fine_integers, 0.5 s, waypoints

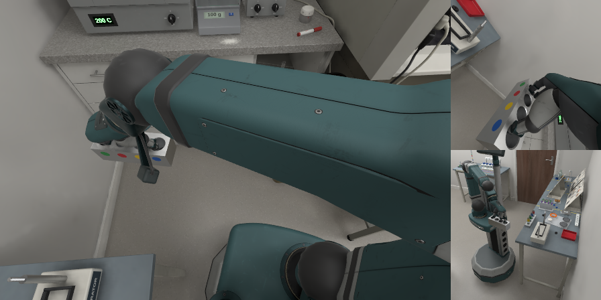R 186 431 1113, 33 4 -94, -14 99 0, 49, tips 17 3 125, 16 90 126, 6 45 63. Base. Camera 6 190 1462, 51 13 -85, 25 -97 0
18605,43074,111327,-2031,27926,288,4876,1683,339,12491,1599,8979,12559,606,4451,6273,0,0,0

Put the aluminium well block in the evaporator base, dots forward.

18608,43064,111541,-1976,27895,272,3368,1765,3853,12087,1805,5394,12092,607,4458,6270,13987,2036,2974
